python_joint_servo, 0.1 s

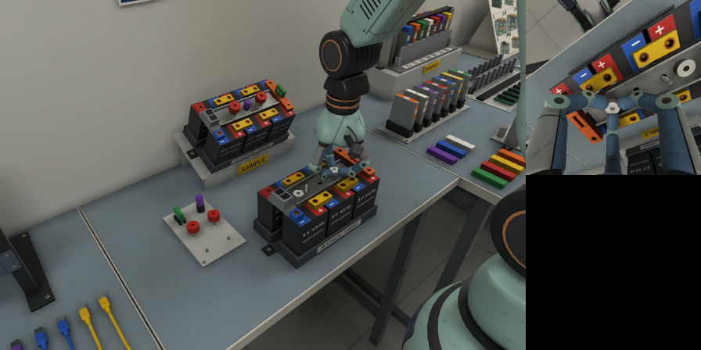R joints 10 10 130 2 34 -37, 340 -62 114, 0 0 -100, 90 44 0, 15, tips 0 -16 132, 13 7 132, -14 7 132. Torso joints 289. Base. Camera -11 444 584, 59 -52 -62, -67 -74 -1
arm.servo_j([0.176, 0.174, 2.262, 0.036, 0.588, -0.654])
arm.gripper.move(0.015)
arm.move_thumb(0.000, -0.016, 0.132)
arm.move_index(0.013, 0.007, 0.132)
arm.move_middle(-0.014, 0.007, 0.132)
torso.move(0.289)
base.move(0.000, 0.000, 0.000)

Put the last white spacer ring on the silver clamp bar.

arm.gripper.move(0.014)
arm.move_thumb(0.000, -0.015, 0.132)
arm.move_index(0.013, 0.007, 0.131)
arm.move_middle(-0.014, 0.008, 0.132)
